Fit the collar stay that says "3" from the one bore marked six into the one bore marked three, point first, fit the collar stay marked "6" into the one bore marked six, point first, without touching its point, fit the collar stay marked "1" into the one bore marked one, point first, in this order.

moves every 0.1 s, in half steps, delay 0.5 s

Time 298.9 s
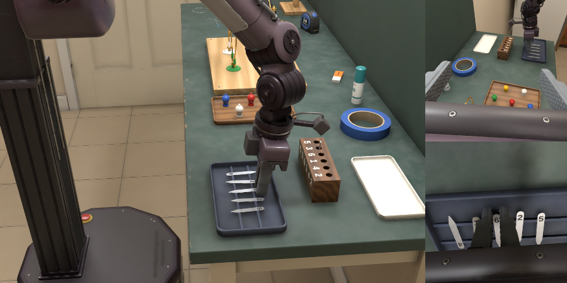C532 R519646451487599498510500401008e473522447 L523571577531529409405509470110e444589668

R519470511502502464500e438510462
R521468511502502464500e442514469
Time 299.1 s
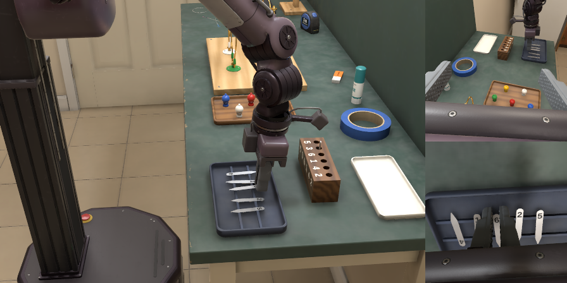C532 R520643451494600499510499401008e467519443 L523571577531529409405509470110e444589668

R519470513502502464500e443516473
R519470513502502462500e451514479
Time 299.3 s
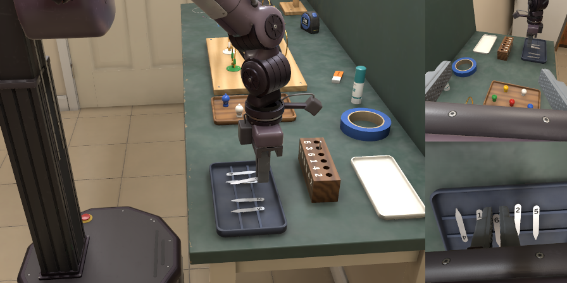C532 R521637452507600499510498401008e458517438 L523571577531529409405509470110e444589668

R519468513502502462500
R519468513502500464500
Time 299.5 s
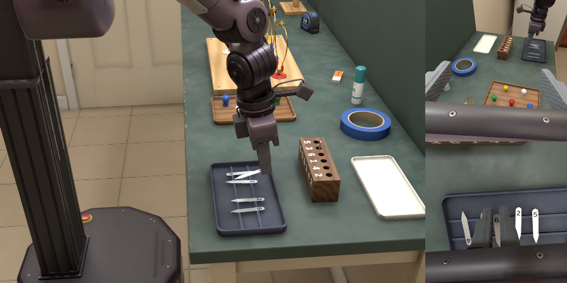C532 R523634453522598500509498400008e451519434 L523571577531529409405509470110e444589668

R519470511502500464500
R519474511502502462500
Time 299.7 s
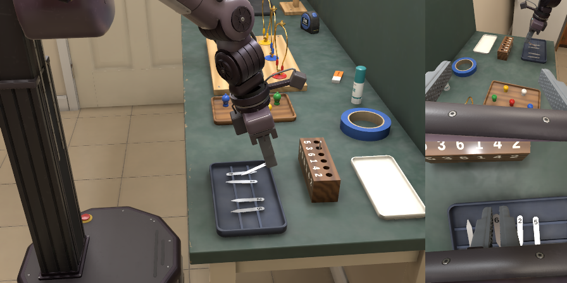C532 R526631454535594500508497400008e444520431 L523571577531529409405509470110e444590668

R521478513504502462500
R521480515504500462500
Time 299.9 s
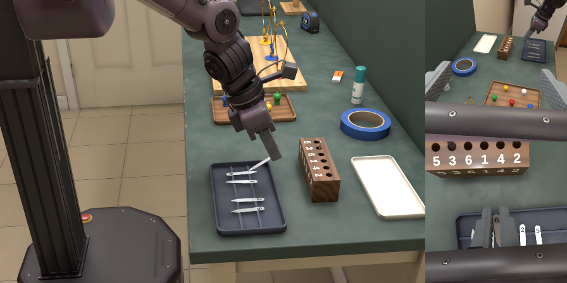C532 R528628456548588500507497400008e439521429 L523571577531529409405509470110e444589668

R521482513502500462500
R521484513502500462500
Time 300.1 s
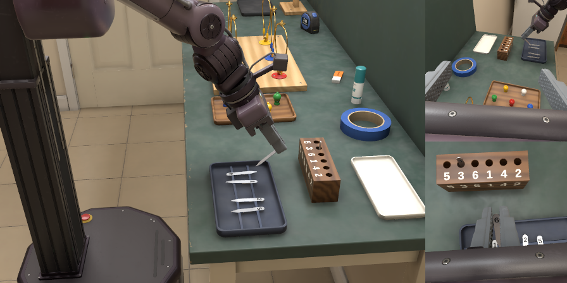C532 R530624457559581501506497400008e435521429 L523571577531529409405509470110e444589668

R523488513504500462500
R523490513504500462500
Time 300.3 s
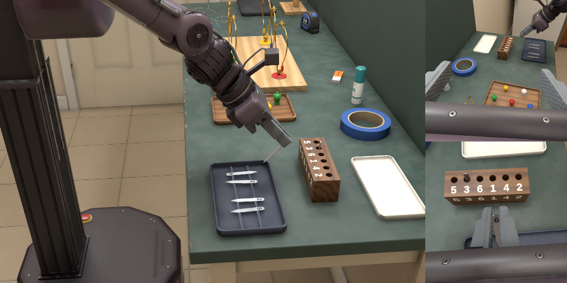C532 R533622458570571501505497400008e434522428 L523571577531529409405509470110e444589668

R523492513502502462500
R523496513502502462500
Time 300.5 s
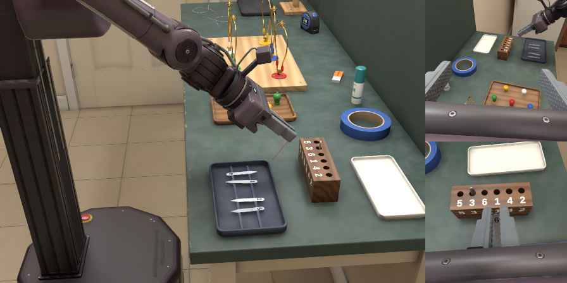C532 R536620460579561502504498400008e433526426 L523571577531529409405509470110e444589668

R519498511504500466500
R515500511502500472500
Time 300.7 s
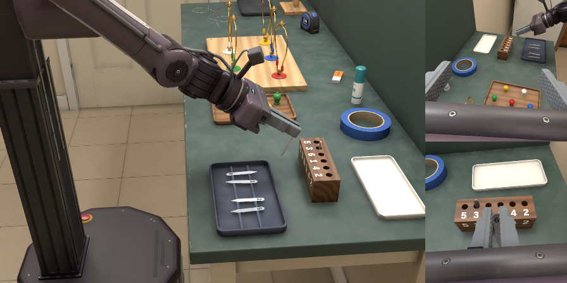C532 R538618461587549503504498400008e434533424 L523571577531529409405509470110e444589668

R508500508501500484500
hold
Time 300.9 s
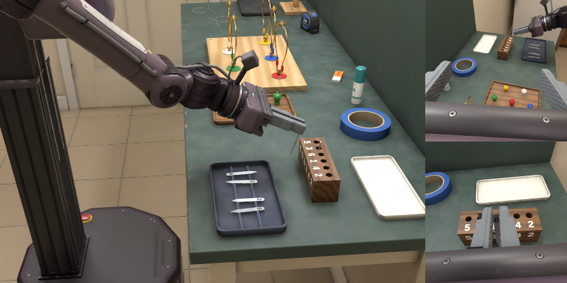C532 R541618463593537503504499400008e433544423 L523571577531529409405509470110e444589668

hold
hold
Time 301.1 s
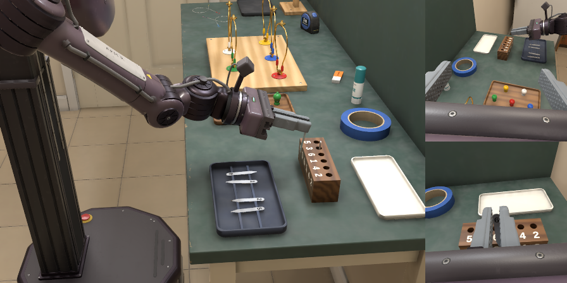C532 R544618464597523503503499400008e432556422 L523571577531529409405509470110e444589668

hold
hold
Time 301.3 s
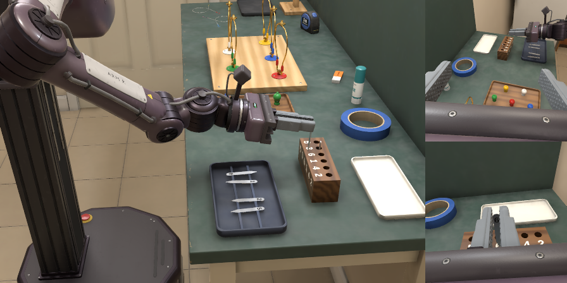C532 R545618465599515503503500400008e431563423 L523571577531529409405509470110e444589668

R510498501
R520502501
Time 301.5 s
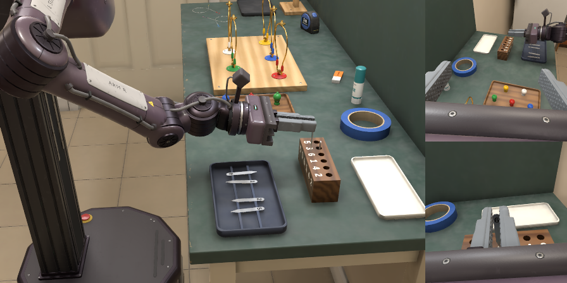C532 R545618465599514503503500400008e431563423 L523571577531529409405509470110e444589668

R524506501
R522510501
R512514501
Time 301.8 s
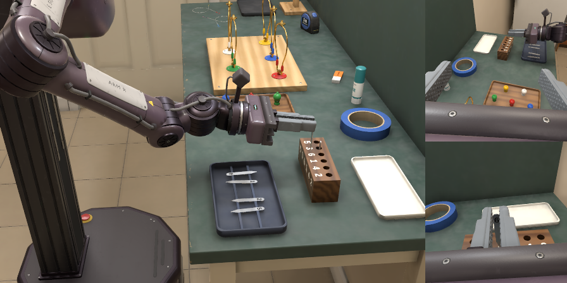C532 R545618465599514503503500400008e431563423 L523571577531529409405509470110e444589668

R502518500
R496524502
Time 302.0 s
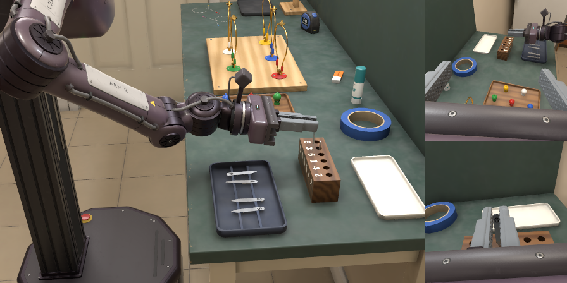C532 R548618465599514503503500400008e431565423 L523571577531529409405509470110e444589668

R496526502
R498530500
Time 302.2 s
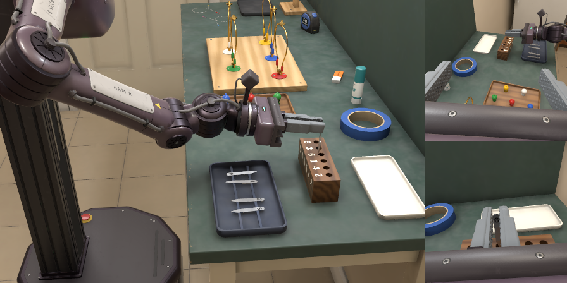C532 R551620465599514503503500400008e432569424 L523571577531529409405509470110e444589668

R498534500
R498528502
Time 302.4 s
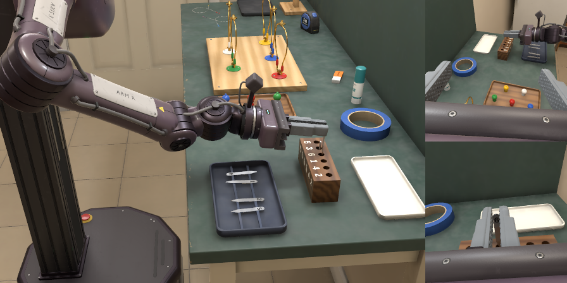C532 R551622465599514503503500400008e431571425 L523571577531529409405509470110e444589668

R498516500500500500510
R498506500498500500504
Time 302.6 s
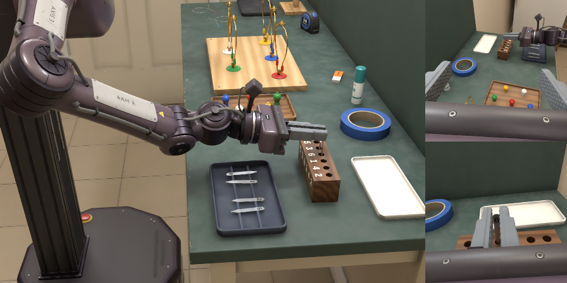C532 R551625465599514503503500400008e431574426 L523571577531529409405509470110e444589668

hold
hold
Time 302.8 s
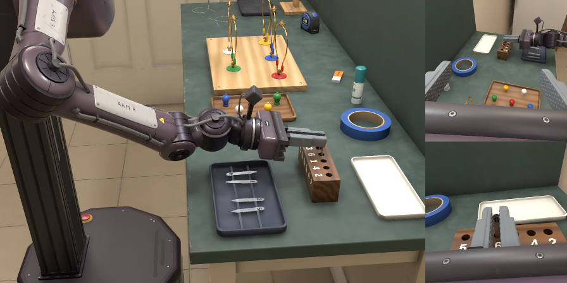C532 R551629465599514503503500400008e431577427 L523571577531529409405509470110e444589668

hold
hold
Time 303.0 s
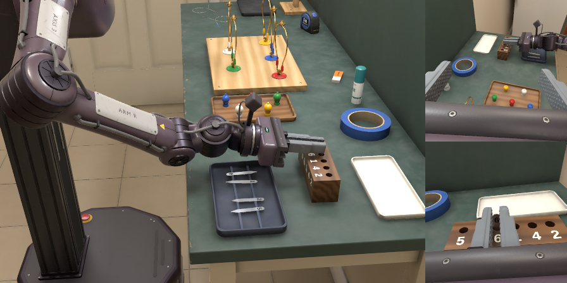C532 R551631465599514503503500400008e431579427 L523571577531529409405509470110e444589668

hold
hold
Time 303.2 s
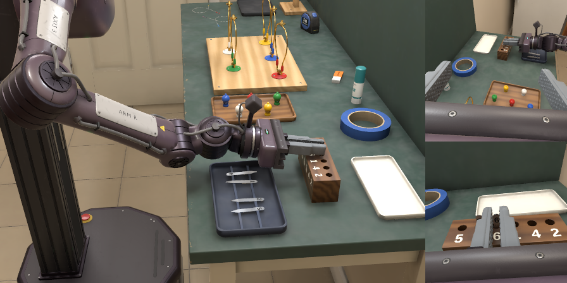C532 R551631465599514503503499400012e431579428 L523571577531529409405509470110e444589668

R488492501501500510500
R478484501501500520504
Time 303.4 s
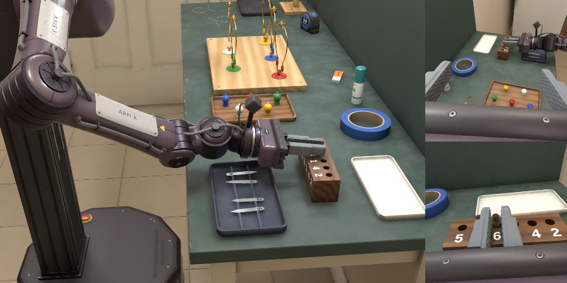C532 R551631465599514503503499400012e431579428 L523571577531529409405509470110e444589668

R470482498498500528500
R468484498500500534500
R470490496500500536500
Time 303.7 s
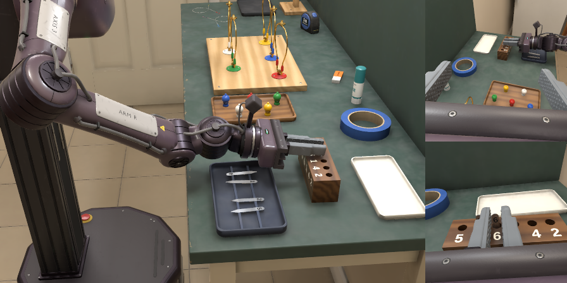C532 R551631465599514503503499400012e431579428 L523571577531529409405509470110e444589668

R470498494500500536500
R472500494500500536500
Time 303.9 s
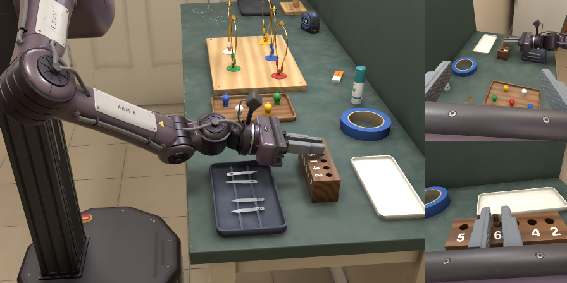C532 R549630465598521503503500400012e431572425 L523571577531529409405509470110e444589668

R472500492498500536500
R472502492498500536500
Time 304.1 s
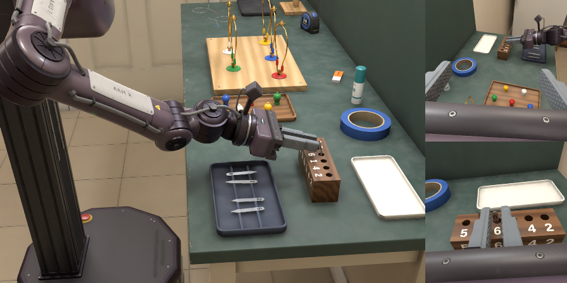C532 R546628465594534503503500400012e432561423 L523571577531529409405509470110e444589668

R470502492500502538500
R470502492500502538500
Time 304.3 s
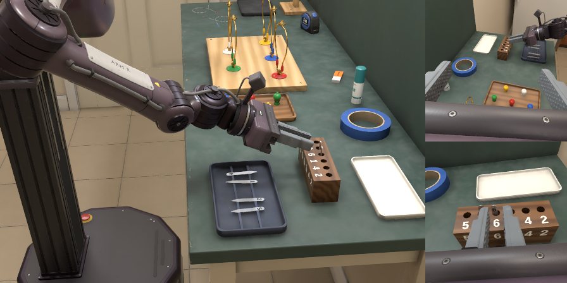C532 R543628464589546503503501400016e433550422 L523571577531529409405509470110e444589668

R472502492498500536500
R472504492498500536500
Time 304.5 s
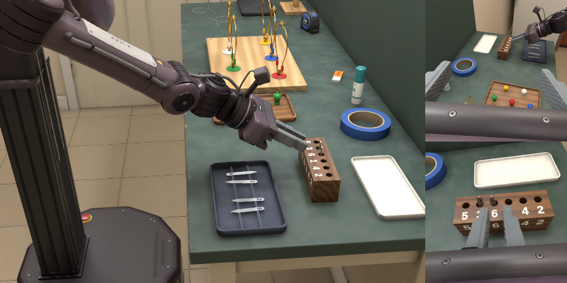C532 R540628463582558503503501400016e433543423 L523571577531529409405509470110e444589668

R472506492500502538500
R473508490500502538500
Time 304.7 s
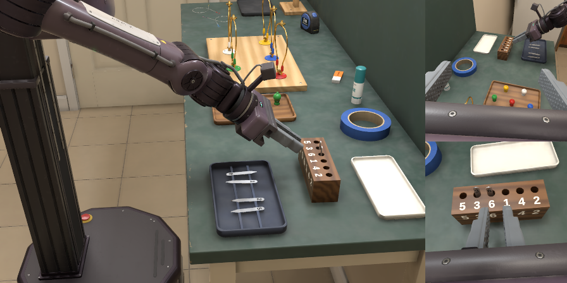C532 R537629462573568502502501400016e433540423 L523571577531529409405509470110e444589668

R472510492500500536500
R474512497500500534500
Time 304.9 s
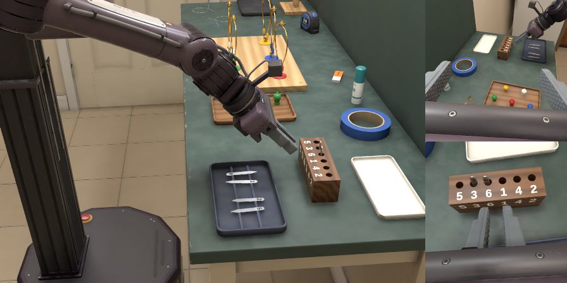C532 R534629462563578502502501400016e433542423 L523571577531529409405509470110e444589668

R480510503498498530500e555554523
R484510505499498526500e551502513
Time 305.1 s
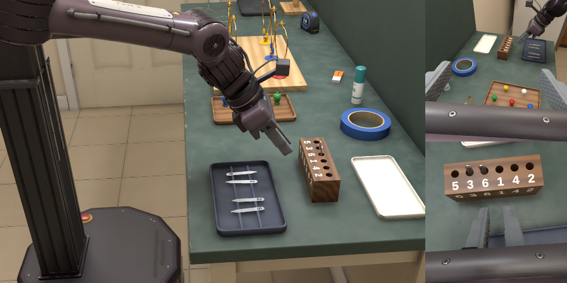C532 R532629461552586501501501400016e434550422 L523571577531529409405509470110e444589668

R486508501499500522500e544474507
R486508497499500520500e536466504
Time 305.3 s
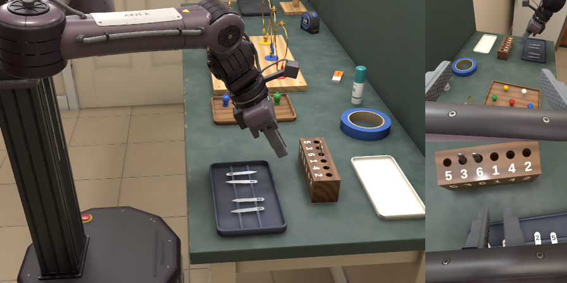C532 R529631459540592501500501400016e436562423 L523571577531529409405509470110e444589668

R488506499499500518500e536464506
R486506497499500518500e538460508
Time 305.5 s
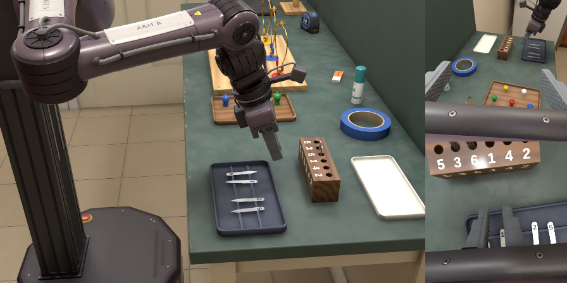C532 R527632459529596501500501400016e442568426 L523571577531529409405509470110e444589668

R486508497501500520500e537462510
R486510497501500522500e541464514
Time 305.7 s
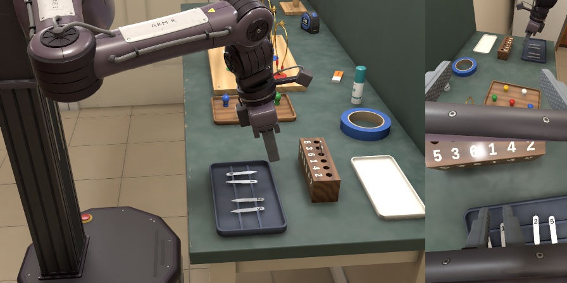C532 R525633459520598501500501400016e446565426 L523571577531529409405509470110e444589668

R486510497499500522500e547466519
R486510495497500522500e549466525 Le504498498
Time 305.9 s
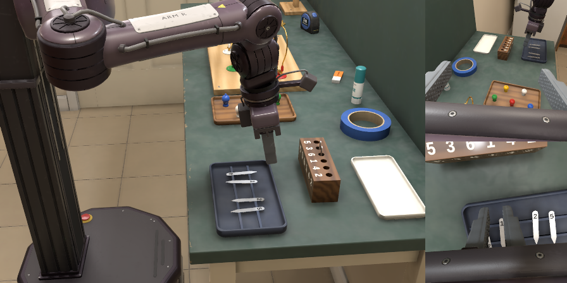C532 R524634459514599500500500400016e450561427 L523571577531529409405509470110e444589668

R486512495497500524500e551468527
R490506497499502516500e535482520
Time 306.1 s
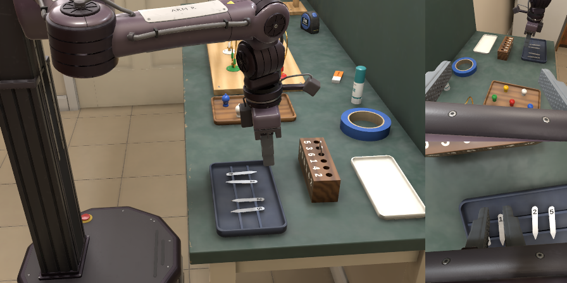C532 R523635459506600501500501400016e453556428 L523571577531529409405509470110e444590668

hold
hold
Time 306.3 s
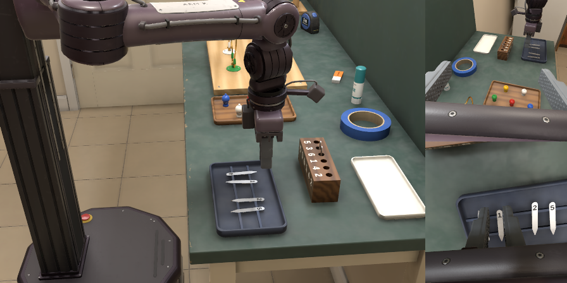C532 R522636458497600501500501400016e458553429 L523571577531529409405509470110e444589668

hold
hold
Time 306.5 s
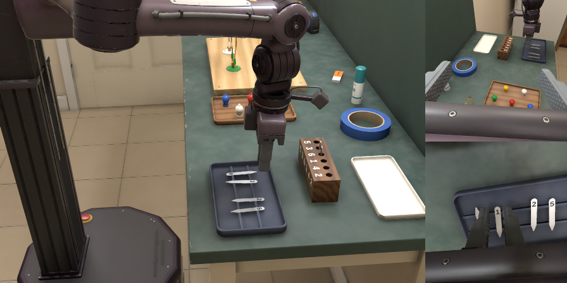C532 R520638458488599500500500400016e463549432 L523571577531529409405509470110e444590668

hold
hold
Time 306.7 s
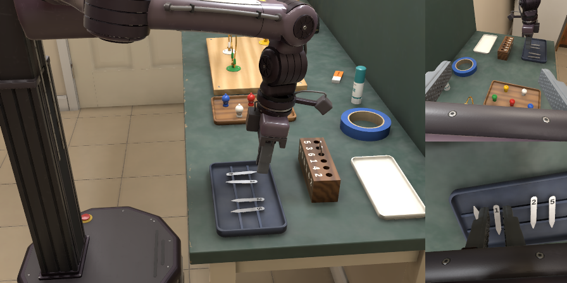C532 R520638457486599500499500400016e464548433 L523571577531529409405509470110e444589668

hold
R498498502
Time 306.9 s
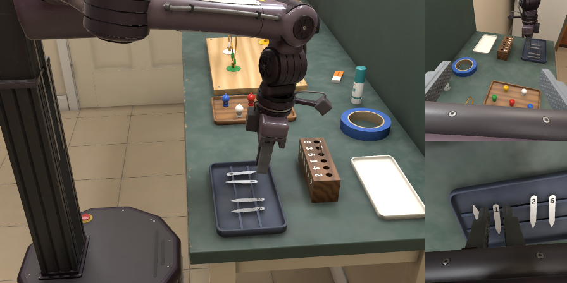C532 R520638457486599500499500400016e464548433 L523571577531529409405509470110e444589668

hold
hold
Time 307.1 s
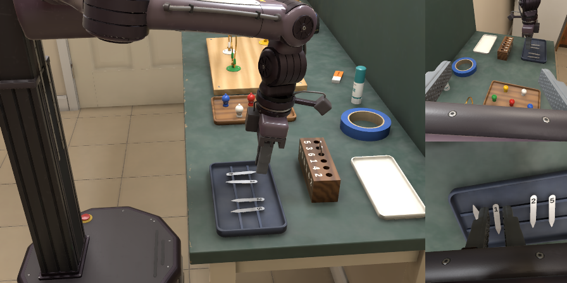C532 R520638457486599500499500400016e464548433 L523571577531529409405509470110e444589668

R496508502
R494518502500498500500e506498502
R494524502e510494507
R494526502e512492509
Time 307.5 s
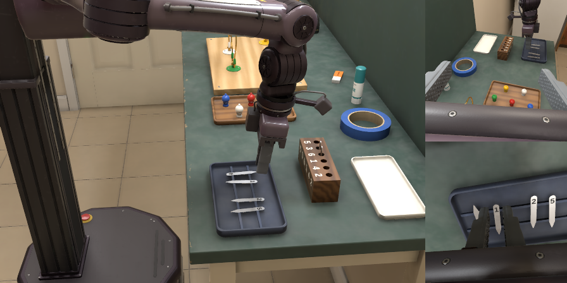C532 R520638458486599500499500400016e464548433 L523571577531529409405509470110e444589668

R494522502e508496504
R498514500e508496504
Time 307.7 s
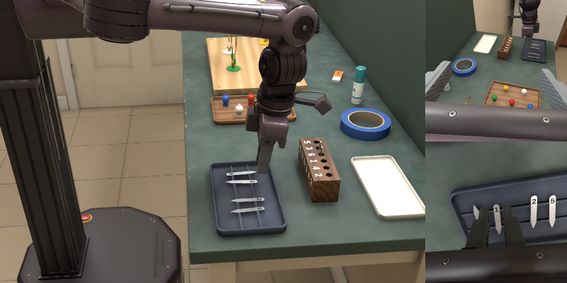C532 R520639458486599500499500400016e464549433 L523571577531529409405509470110e444589668

R498512500
R498510500
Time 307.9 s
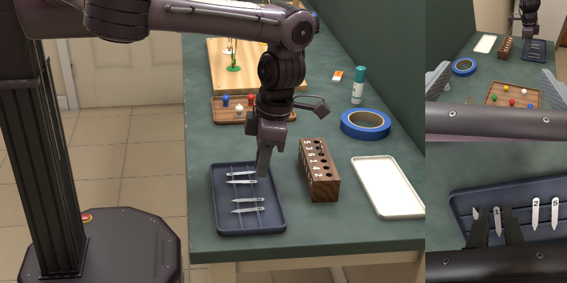C532 R519642458486599500500500400016e465548433 L523571577531529409405509470110e444589668

R496506500
hold
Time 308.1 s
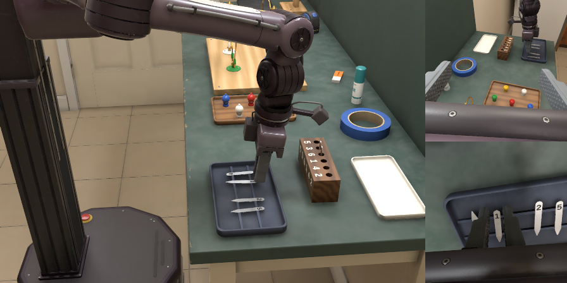C532 R519644458486599500500500400016e465547434 L523571577531529409405509470110e444590668

R498498502500500500491
hold
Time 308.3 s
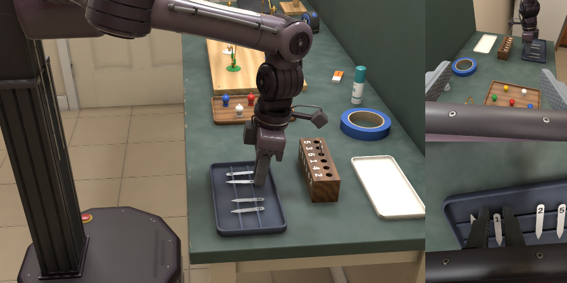C532 R519646458486599500500500400016e466547434 L523571577531529409405509470110e444589668

hold
hold
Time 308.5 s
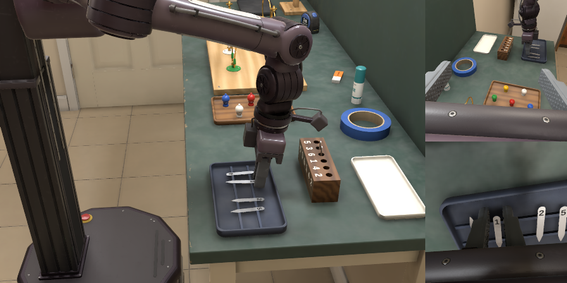C532 R519647458486599500500500400016e466548434 L523571577531529409405509470110e444589668

hold
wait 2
R498498500500500500497
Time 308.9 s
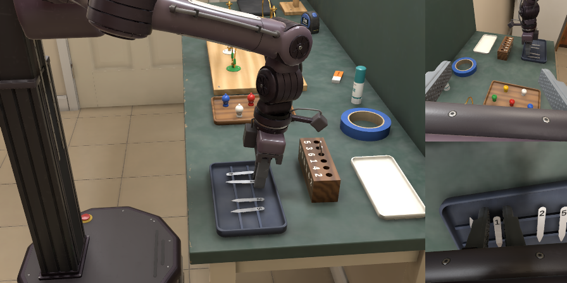C532 R519647458486599500500500400016e466548434 L523571577531529409405509470110e444589668

hold
hold
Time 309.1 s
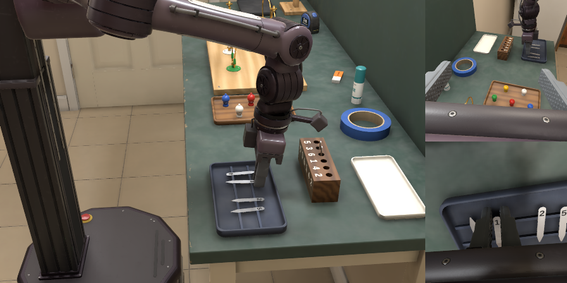C532 R519647458486599500500500400008e466548434 L523571577531529409405509470110e444589668

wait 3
R496498502
hold
hold
R498498500
hold
R498496500500500498500
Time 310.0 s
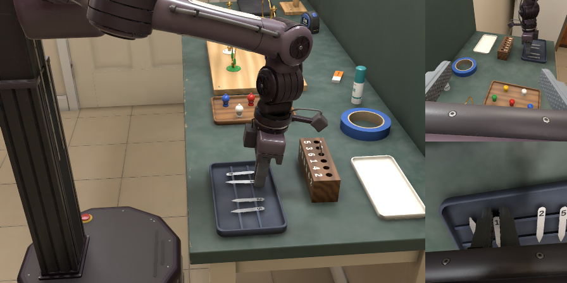C532 R519647458486599500500500400008e466548434 L523571577531529409405509470110e444589668

R498484500500500492500
R500470500501500486500
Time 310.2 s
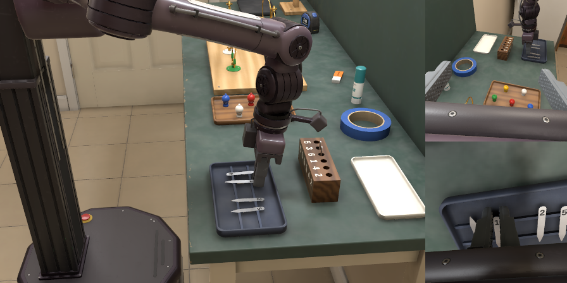C532 R519647458486599500500500400008e466548434 L523571577531529409405509470110e444589668

R502460502499500476500
R508452502500500466500
R512456503502498464500
R518464503502498464500
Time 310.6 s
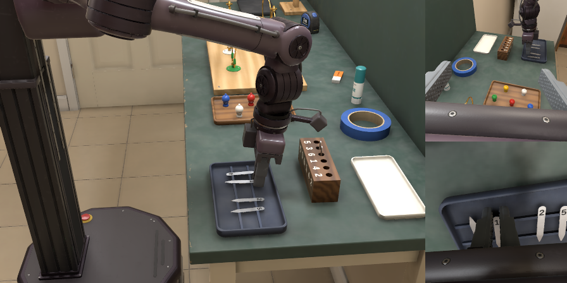C532 R519646458487599500500500400008e464547433 L523571577531529409405509470110e444589668

R522468501500500464500
R522468501500500464500
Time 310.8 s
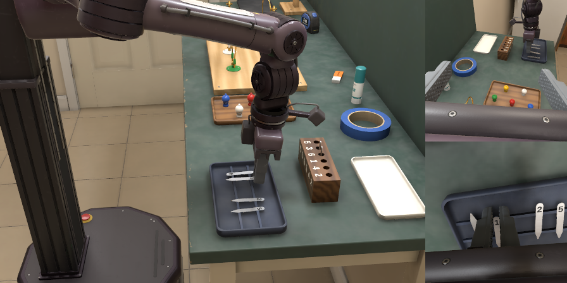C532 R519643457494600500500500400008e458547430 L523571577531529409405509470110e444589668

R520468503502500462500
R518468503502498462500
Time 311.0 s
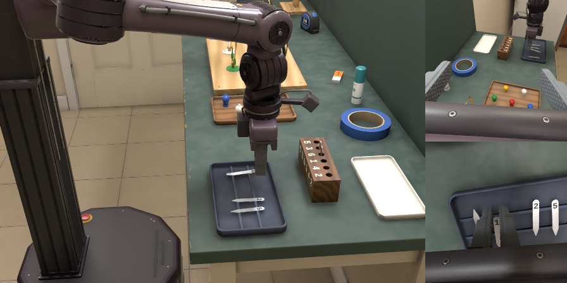C532 R520637458507600500500500400008e450548426 L523571577531529409405509470110e444589668

R518468503500498464500
R520468503500500464500
